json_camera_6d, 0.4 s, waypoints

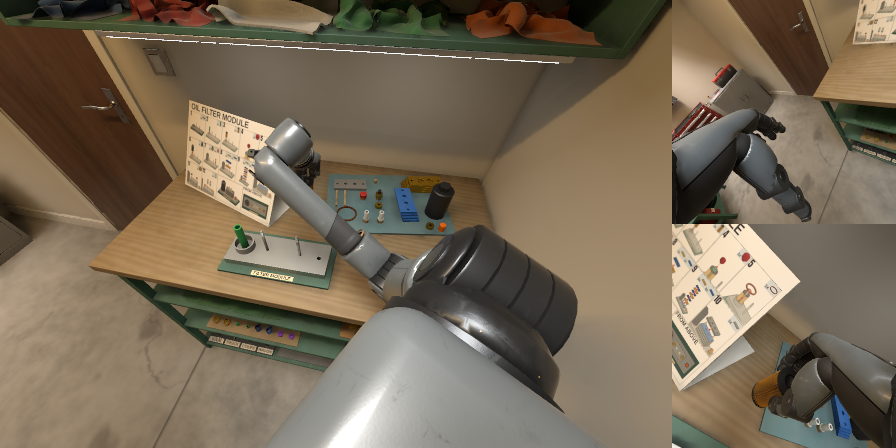R -88 -111 711, -1 66 75, 18 -73 65, 35, tips 16 19 123, 26 70 125, 6 71 124, -13 42 57. L -548 212 306, 0 67 74, 74 50 -45, 96, tips 17 13 122, 29 -106 123, 6 -107 125, -18 -107 121. Base. Head -48 48. Camera 623, 0 -67 -74
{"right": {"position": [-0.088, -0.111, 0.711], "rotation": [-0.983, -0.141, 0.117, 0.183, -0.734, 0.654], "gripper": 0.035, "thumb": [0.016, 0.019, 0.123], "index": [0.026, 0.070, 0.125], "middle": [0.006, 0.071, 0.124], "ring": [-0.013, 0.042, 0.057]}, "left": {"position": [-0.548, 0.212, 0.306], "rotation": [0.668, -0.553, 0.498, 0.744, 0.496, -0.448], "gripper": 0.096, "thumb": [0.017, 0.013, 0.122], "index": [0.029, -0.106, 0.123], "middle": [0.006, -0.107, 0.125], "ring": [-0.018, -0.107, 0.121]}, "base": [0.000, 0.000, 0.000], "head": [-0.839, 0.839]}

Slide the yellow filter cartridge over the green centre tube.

{"right": {"position": [-0.172, -0.084, 0.658], "rotation": [-0.983, -0.140, 0.116, 0.181, -0.730, 0.659], "gripper": 0.020, "thumb": [0.019, 0.044, 0.117], "index": [0.025, 0.057, 0.122], "middle": [0.006, 0.059, 0.120], "ring": [-0.013, 0.042, 0.057]}, "left": {"position": [-0.548, 0.212, 0.306], "rotation": [0.668, -0.554, 0.497, 0.744, 0.496, -0.447], "gripper": 0.096, "thumb": [0.017, 0.013, 0.122], "index": [0.029, -0.106, 0.123], "middle": [0.006, -0.107, 0.125], "ring": [-0.018, -0.107, 0.121]}, "base": [0.000, 0.000, 0.000], "head": [-0.838, 0.839]}
